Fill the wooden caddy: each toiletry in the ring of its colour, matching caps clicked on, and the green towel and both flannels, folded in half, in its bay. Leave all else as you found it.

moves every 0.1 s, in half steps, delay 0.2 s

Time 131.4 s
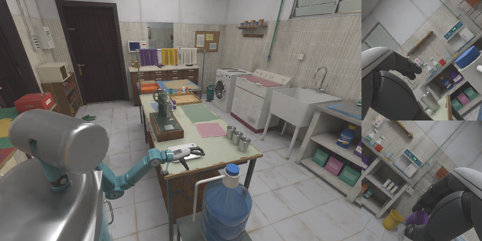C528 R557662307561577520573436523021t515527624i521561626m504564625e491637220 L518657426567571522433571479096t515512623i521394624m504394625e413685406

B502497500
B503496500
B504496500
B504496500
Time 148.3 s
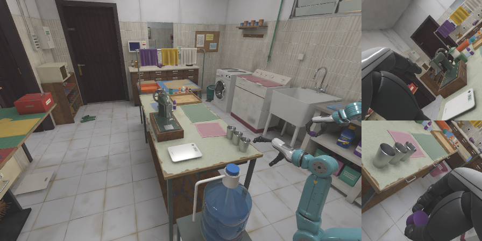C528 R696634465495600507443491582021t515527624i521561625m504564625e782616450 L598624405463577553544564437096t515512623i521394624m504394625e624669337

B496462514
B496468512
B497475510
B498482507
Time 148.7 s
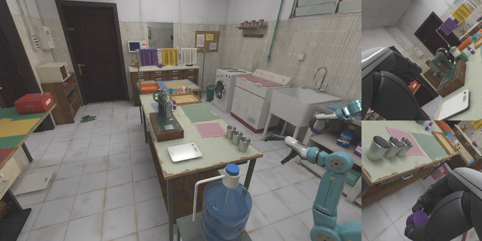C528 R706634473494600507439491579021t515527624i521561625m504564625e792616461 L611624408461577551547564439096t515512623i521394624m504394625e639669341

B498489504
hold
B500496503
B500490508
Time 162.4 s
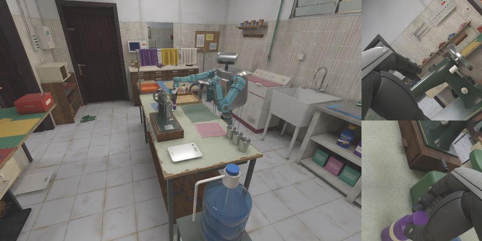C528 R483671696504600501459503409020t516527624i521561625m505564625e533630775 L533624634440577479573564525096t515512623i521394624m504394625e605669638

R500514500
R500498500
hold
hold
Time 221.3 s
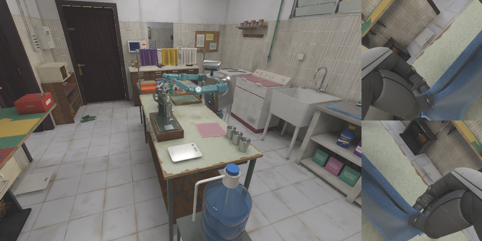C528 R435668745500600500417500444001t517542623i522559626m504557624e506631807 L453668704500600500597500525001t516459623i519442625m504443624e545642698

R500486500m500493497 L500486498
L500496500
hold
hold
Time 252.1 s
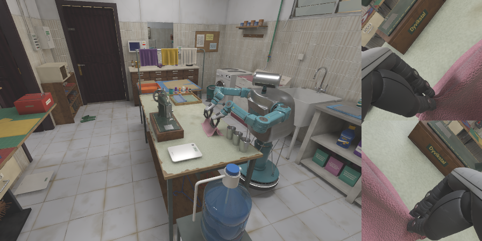C528 R563677604499600499407499462000t515535625i521550625m504551625e601639686 L571677562499600500600501505000t516463625i522449626m505449625e635639501

R500450500 L500450500
R500450500 L500448500
R500450500 L500450500
R500462500 L498462500
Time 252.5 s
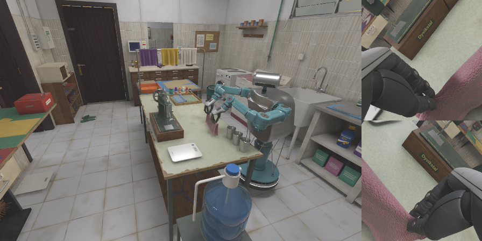C528 R563667604499600499407499462000t515535625i521550625m504551625e601634685 L571667562499600500600501504000t516463625i522449626m505449625e635634501

R500476500 L500478500
R498490500 L500490500
R500496500 L500496500
hold
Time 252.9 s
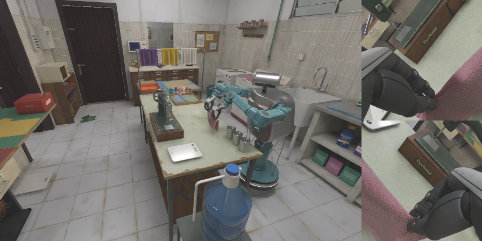C528 R563660604499600499407499462000t515535625i521550625m504551625e601630684 L571660561499600500600501505000t516463625i522449626m505449625e634630502

hold
hold
hold
hold
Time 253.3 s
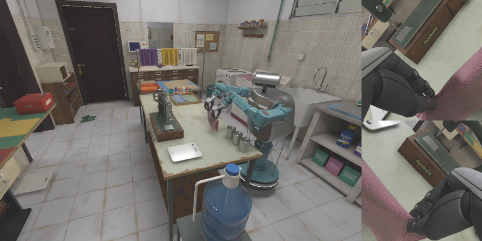C528 R563660604499600499407499462000t515535625i521550625m504551625e601630684 L571660562499600500600501505000t516463625i522449626m505449625e634630502

hold
hold
hold
hold
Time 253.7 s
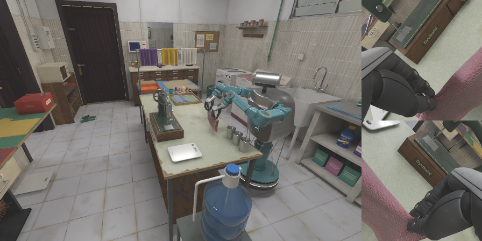C528 R563660604499600499407499462000t515535625i521550625m504551625e601630684 L571660562499600500600501505000t515463625i522449626m505449625e634630502

hold
hold
hold
hold
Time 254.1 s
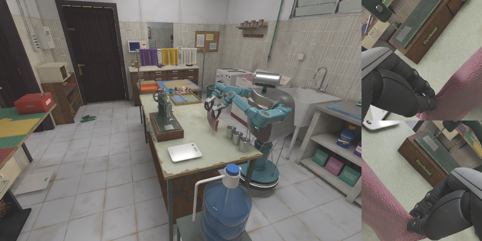C528 R563660604499600499407499462000t515535625i521550625m504551625e601630684 L571660562499600500600501505000t515463625i522449626m505449625e634630502

hold
hold
B500499500
B500496500
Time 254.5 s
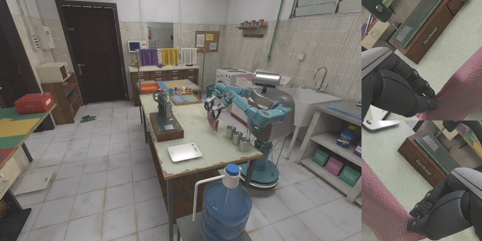C528 R563660604499600499407499462000t515535625i521550625m504551625e601630684 L571660562499600500600501505000t515463625i522449626m505449625e634630502

B500491501
B500486501
B500480502
B500474502
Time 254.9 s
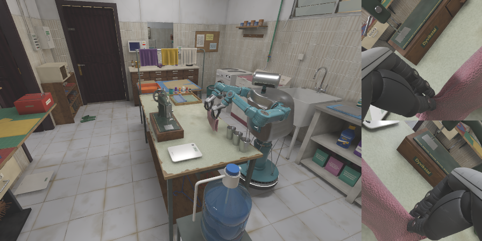C528 R563660606499600499408499462000t515535625i521550625m504551625e601630685 L571660564499600500600501505000t515463625i522449626m505449625e634630504

B500469502
B501465503
B501461504
B500456504
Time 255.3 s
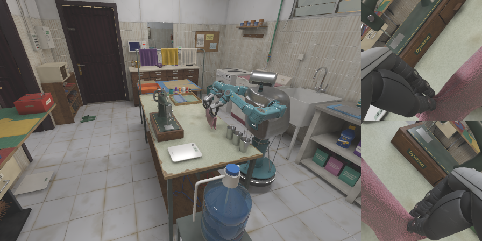C528 R560660619499600499408499461000t515535625i521550625m504551625e597630699 L568660577499600500600501505000t515463625i522449626m505449625e632630518

B500451504
B501447504
B501444505
B500441505
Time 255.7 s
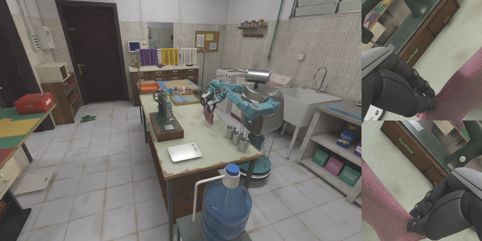C528 R556660638499600499408499460000t515535625i521550625m504551625e592630719 L565659596499600500600501507000t515463625i522449626m505449625e629630538

B500438505
B501435505
B501433506
B501431506
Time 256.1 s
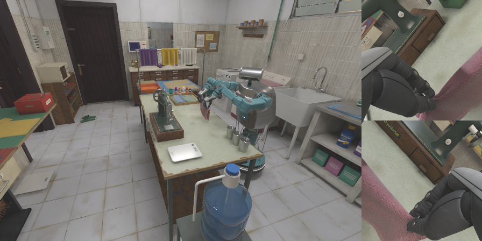C528 R551660660499600499409499459000t515535625i521550625m504551625e587630737 L560659617499600500600501508000t515463625i522449626m505449625e626630557

B501429506
B501428506
B501428506
B501428506
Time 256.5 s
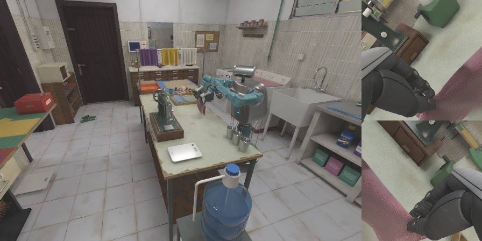C528 R544660687499600499410499457000t515535625i521550625m504551625e579630765 L554660645499600500599501510000t515463625i522449626m505449625e621630586

B500429506
B500429506
B501430506
B501432506
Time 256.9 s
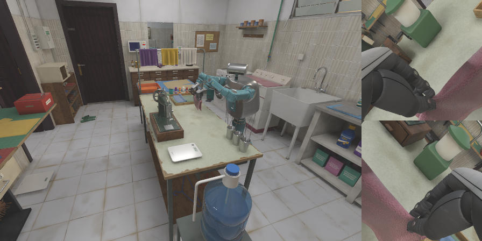C528 R536660719499600499411499455000t515535625i521550625m504551625e568630801 L547660677499600500599501512000t515463625i522449626m505449625e614630623

B501434505
B501436505
B501438505
B500441505
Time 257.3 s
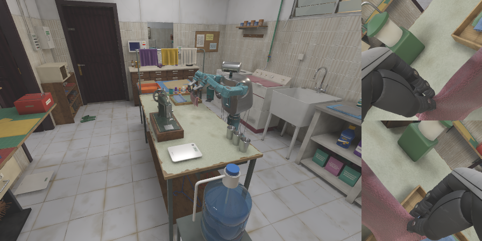C528 R529660742499600499411499454000t515535625i521550625m504551625e561630822 L540660701499600500599501514000t515463625i522449626m505449625e610630644

B500445505
B500449504
B501453504
B501457504
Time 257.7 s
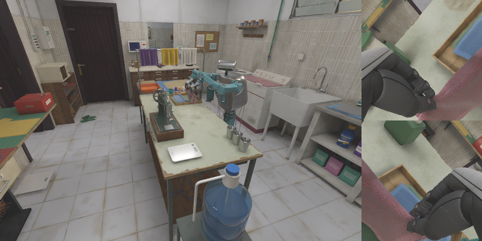C528 R522660765499600499412499452000t515535625i521550625m504551625e552630845 L534659723499600500599501515000t515463625i522449626m505449625e604630669

B500461503
B500466503
B500471503
B500476502
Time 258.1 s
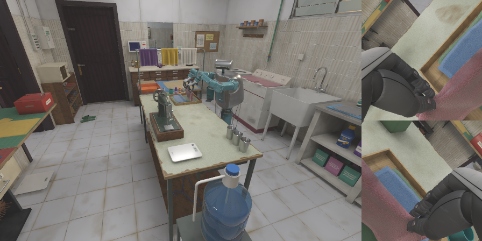C528 R517660781499600499413499452000t515535625i521550625m504551625e546630863 L529660740499600500599501516000t515463625i522449626m505449625e600630687

B500482501
B500487501
B500492501
hold
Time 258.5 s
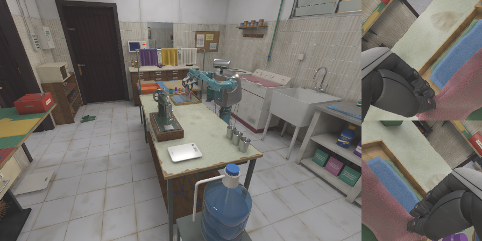C528 R514660790499600499413499451000t515535625i521550625m504551625e542630873 L527660748499600500599501517000t515463625i522449626m505449625e597630697

hold
hold
hold
hold
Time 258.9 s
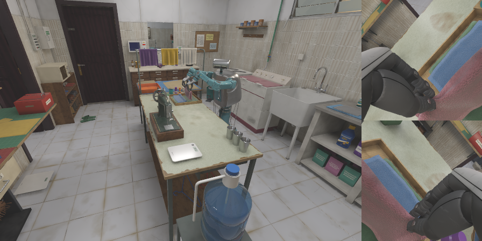C528 R514660790499600499413499451000t515535625i521550625m504551625e542630874 L527660749499600500599501517000t515463625i522450626m505449625e597630698

hold
hold
hold
hold
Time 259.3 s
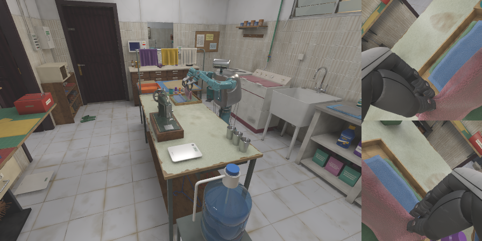C528 R514660790499600499413499451000t515535625i521550625m504551625e542630874 L526660749499600500599501517000t515463625i522450626m505449625e597630698

hold
hold
hold
hold
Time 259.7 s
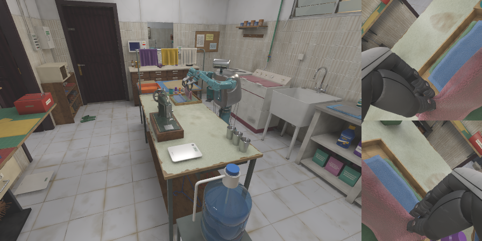C528 R514660791499600499413499451000t515535625i521550625m504551625e542630874 L526660749499600500599501517000t515463625i522450626m505449625e597630698

hold
hold
hold
hold
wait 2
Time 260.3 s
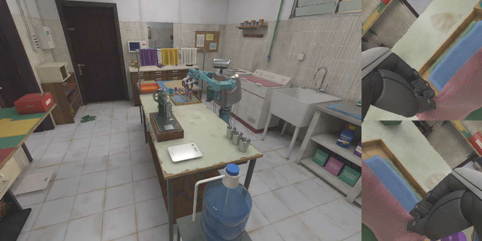C528 R514660791499600499413499451000t515535625i521550625m504551625e542630874 L526660749499600500599501517000t515463625i522450626m505449625e597630698

hold
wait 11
R495504507 L495504507
R488510514 L488510512
R485520520 L485520520
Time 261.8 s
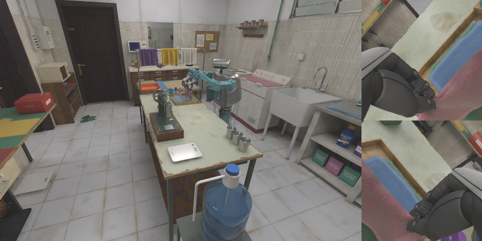C528 R514660791499600499413499451000t515535625i521550625m504551625e542630874 L526660749499600500599501517000t515463625i522450626m505449625e597630698

R486528522 L486528522
R497536520 L497534520
R510538516 L510538516
R520536511 L522538512
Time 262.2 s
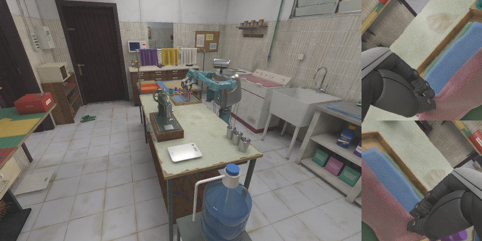C528 R511664795499600499413499451000t515535625i521550625m504551625e542633878 L524664754499600500599501517000t515463625i522450625m505449625e594632701

R529532511 L529532509
R533532509 L531530509
R533530509 L531530509
R531532509 L531532509
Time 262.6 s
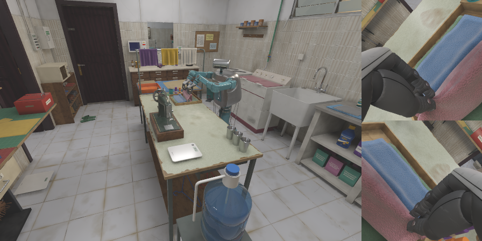C528 R517673798499600499413498451000t515535625i521550625m504551625e543638883 L529673756499600500599501517000t515463625i522450625m505449625e595637700

R531532509 L531532509
R531532511e504510513 L531530509e507510493
R531530511e504508513 L533532509e507508493
R531530509 L533530511
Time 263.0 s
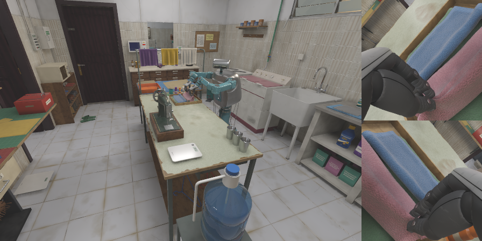C528 R523679799499600499413498451000t515535625i521550625m504551625e543641885 L535679758499600500599501517000t515463625i522450625m505449625e596640699

R533532509 L533530511
R533530511 L531530509
R531526511 L531528509
R523520508 L523520508
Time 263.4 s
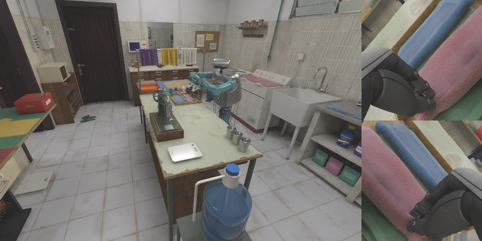C528 R529686801499600499413498451000t515535625i521550625m504551625e544643887 L542685760499600500599501517000t515463625i522450625m505449625e597643697

R515514505 L515514505
L508506501
hold
hold
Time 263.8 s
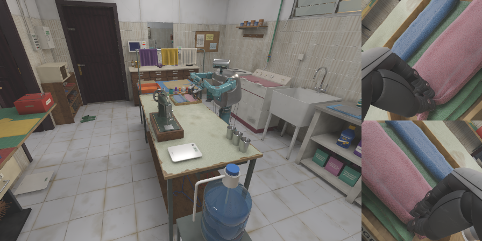C528 R534689803499600499413499451000t515535625i521550625m504551625e545646888 L547689762499600500599501517000t514463625i522450625m505449625e598646697

R500500500
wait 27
Lt504467485i497519491m500510495
Rt502518495i499494498m500503500 Lt502482494i498505498m499497500
Rt500484502i501527504m499531504 Lt501517502i500473504m499469504
Rt500458499i500547501m500551501 L500502500t501545499i500452500m500450501
Rt501451497i500553497 Lt501554497i500447496m501457500
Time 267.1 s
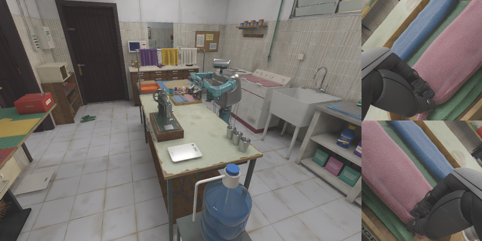C528 R534689803499600499413499451002t515535625i521551626m504553626e545646888 L547689762499600500599501517000t514462625i521448626m503446626e598646697

Rt500465496m501529496 Lt501537495i500466494m501473496
Rt500481496i500520494m501520494 Li500486496m501484496
Rt500486496i500505498m500508497 Lt500509497m500493498
Rt501487496m500501500 Lt500508498m500498500
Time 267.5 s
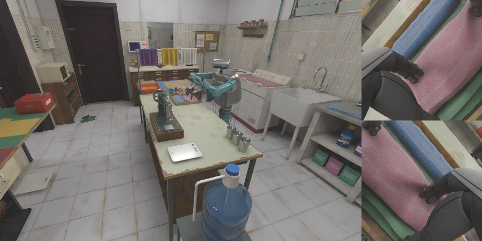C528 R534690803499600499413498451093t515496625i521604625m504603626e545646888 L546690761499600500599501517096t516508624i521394624m504398626e598646697

Rt501486496i500501500 Li500501501
Rt501486495m500497501 Lt500506498
Lt500505498
Rt502488495
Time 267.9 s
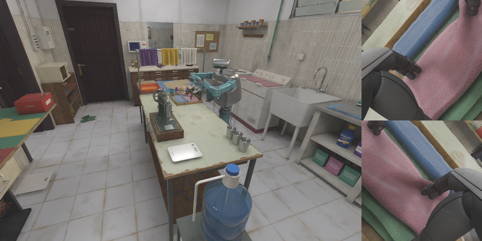C528 R533690803499600499413498451096t515492624i521604625m504608625e545646889 L547689761499600500599501517096t515512623i521393624m504393625e598646697

hold
Rt502489495 Lt500502499
Rt502488495
Lt500501500
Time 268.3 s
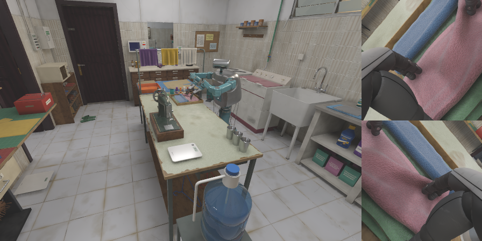C528 R533690803498600499413498451096t515489623i521606624m504606625e545646889 L547690762499600500599501517096t515515622i521395624m504394626e598646697

Rt502489496
Lt500499501
Rt502489496 Lt500498501
Lt500498501
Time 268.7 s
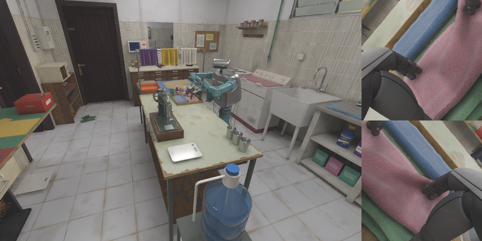C528 R533689803498600499413498451096t515488623i521606624m504606625e545646889 L547689762499600500599501517096t515515622i521395624m504394626e598646697

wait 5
Rt503490496
hold
hold
hold
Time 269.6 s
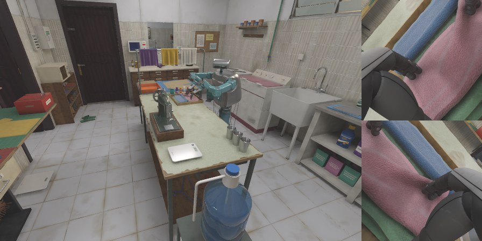C528 R533689803499600499413498451096t515488623i521606624m504606625e545646889 L547689762499600500599501517096t515513623i521395624m504394626e598646697

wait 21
R506498501 L502498500
R508496501 L504496501
R510494502 L506492501
R512492502 L506492503
R510490502 L506492503
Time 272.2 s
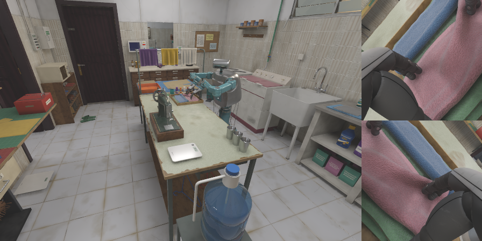C528 R534689803498600499413498451096t515489623i521606624m504606625e545646889 L547689762499600500599501517096t515513623i521395624m504394626e598646697

R508490501 L504490501
R504490501t500499500 L502490500
R502490500t498507503 L502490500
R502486500t498508503 L502486502
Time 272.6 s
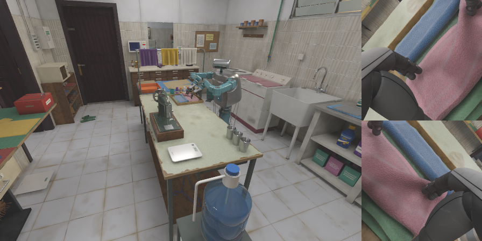C528 R535687803499600499413498451096t518479619i521606624m504606625e545645889 L548687762499600500599501517096t515513623i521395624m504394626e598645697

R502480500t498506502 L500482500
R500476500t499503501 L500476500
R498470500 L500470500
R498460500e498472498 L500458500
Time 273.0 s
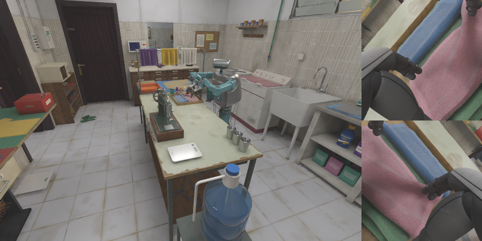C528 R536684803499600499413498451096t515487623i521606624m504606625e544644888 L548684762499600500599501517096t515513623i521395624m504394626e598643697

R498448500e498464498 L498450500
R498440500 L498440500e497460504
R498434500 L498434500e497456506
R498430500 L498430500
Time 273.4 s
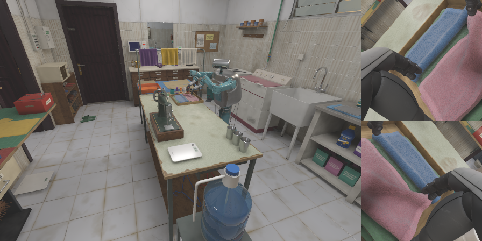C528 R535674803499600499413499451096t515487623i521606624m504606625e544638888 L548674762499600500599501517096t515513623i521395624m504394626e597639697

R498432498 L498432498
R498438500 L496438497
R498446500 L498446500
R498460500 L498460500
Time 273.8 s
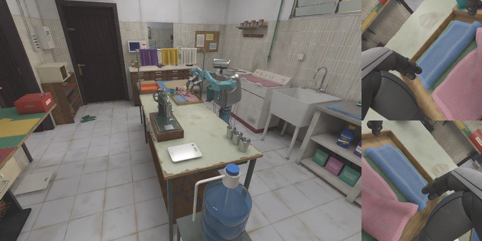C528 R535660803499600499413499451096t515487623i521606624m504606625e544631886 L548659762499600500599501517096t515513623i521395624m504394626e597630698

R500476500 L498474500
R500488500 L500488500
hold
hold
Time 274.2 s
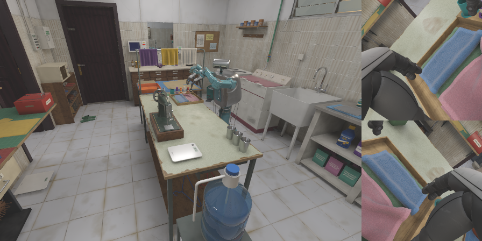C528 R535652803499600499413499451096t515487623i521606624m504606625e544626885 L547652762499600500599501517096t515513623i521395624m504394626e597626700

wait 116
R498504500t500504501i500492501m500495500 L498504500t500491502i500507501m500504500
R496508497t500505501 L498508500t500490502m500505500
R492512497t500505501i500492501m500494500 L498514500i500507501
R492516497500502500500t500507500i500494500m500494500 L498516498500502500500t500495500i500505500m500505500
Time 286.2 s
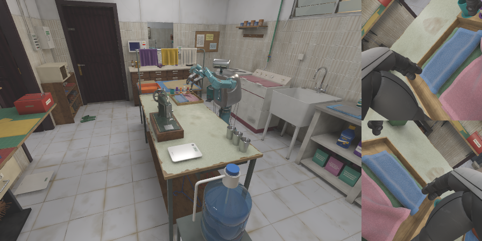C528 R534652803499600499413499451096t515488623i521604625m504605625e544626885 L547652762499600500599501517096t515511623i521397625m504394626e597625700

R492518499t500506500i500494500m500494500 L498518498i500505500m500505500
R492518497t500506500i500495500m500494500 L498518500500502500500t499497500
R490516496t500506500i500495500m500494500 L496520499t499496500i500504500m500505500
R490518496500502500500t500506500i500495500m500495500 L496520497i500504500m500505500
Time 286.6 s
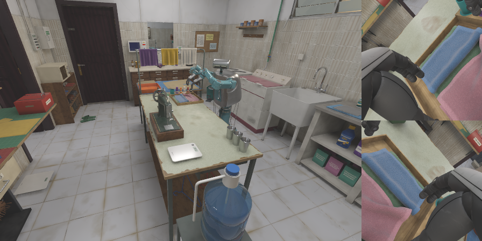C528 R533655803499600499412499452084t516497624i521593625m504597625e544628885 L547655761499600500599501516083t516501625i521406626m504401625e597628699

R492518499t500506500i500495500m500495500 L498518498500502500500t500497500i500504500m500505500
R494518499t500506500i500495500m500495500 L498518500t500497500i500504500m500505500
R494516499t500506500i500495500m500495500 L498518500t500497500i500504500m500505500
R492518497500502498500t500506500i500495500m500495500 L498518500t500497500i500504500m500505500e503504496
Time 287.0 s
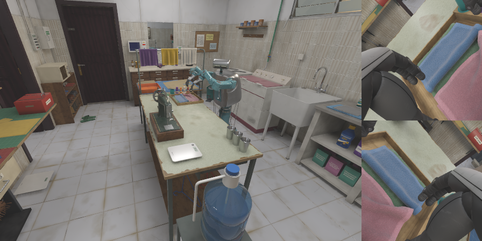C528 R531659802499600499412499452071t516504624i521588625m504591625e544630885 L546659761499600500599501515074t515498625i521410626m504407625e597630698

R492518497t500505500i500495500m500495500 L498518498500502500500t500497500i500504500m500505500
R494518497t500505500i500495500m500495500e500502500 L498518498t500497500i500504500m500505500
R494518499t500505500i500495500m500495500 L498520500t500497500i500505500m500505500
R494518499t500504500i500495500m500495500 L498520500t500497500i500505500m500505500
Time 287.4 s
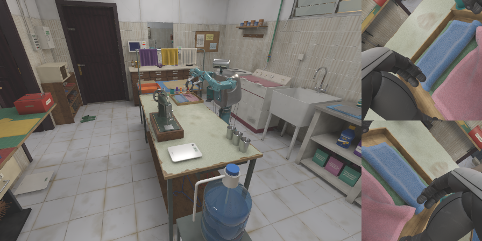C528 R529664801500600499412500453056t516511624i521581625m504584625e543632885 L546664761499600500599501514064t515494625i521416626m504414625e597632697

R494518499t500504500i500495500m500495500 L498518498t500497500i500505500m500505500
R494518497502502500500t500504500i500495500m500495500 L498518498t500497500i500505500m500505500
R494520497t500504500i500495500m500495500 L498518500500502498500t500496500i500505500m500505500
R496520499t500504500i500495500m500495500 L498518500t500496500i500505500m500505500
